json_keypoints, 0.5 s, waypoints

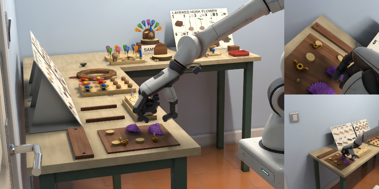R 490 -123 34, 1 -1 -100, 100 -8 2, 27, tips 24 33 155, 24 100 156, 9 62 106, -14 57 94, -31 56 84. Base. Camera 905 1393 562, -23 -94 -26, -97 24 -3
{"arm": {"points": [488.2, -121.4, 154.4, 466.7, -121.1, 34.0, 513.2, -124.7, 34.7], "thumb": [23.7, 32.8, 154.6], "index": [23.7, 99.7, 156.5], "middle": [9.0, 61.7, 105.5], "ring": [-14.0, 57.3, 93.8], "little": [-30.6, 55.6, 84.5]}, "base": [0.0, 0.0, 0.000]}

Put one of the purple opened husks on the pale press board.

{"arm": {"points": [501.4, -105.4, 125.5, 471.9, -119.8, 7.8, 518.4, -124.5, 6.0], "thumb": [23.7, 32.6, 154.6], "index": [23.7, 99.9, 156.5], "middle": [9.1, 61.7, 105.6], "ring": [-14.1, 57.3, 93.9], "little": [-30.4, 56.2, 84.2]}, "base": [0.0, 0.1, 0.000]}
